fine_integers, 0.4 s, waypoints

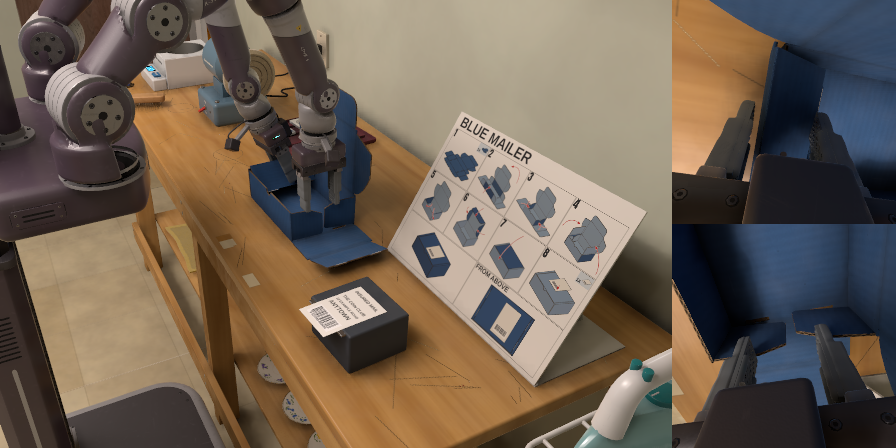R 462 -135 78, 1 0 -100, 100 2 1, 54. L 477 59 52, 35 -11 -93, 2 -99 12, 51. Base. Camera -54 -1175 724, 40 76 -52, 88 -47 0
46245,-13477,7770,21981,22315,34,5402,47726,5900,5182,29751,610,5352,5107,0,0,0

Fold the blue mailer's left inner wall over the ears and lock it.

46189,-13572,7357,22020,22340,23,5427,48090,6159,3382,30175,391,8082,3569,60,-9,5
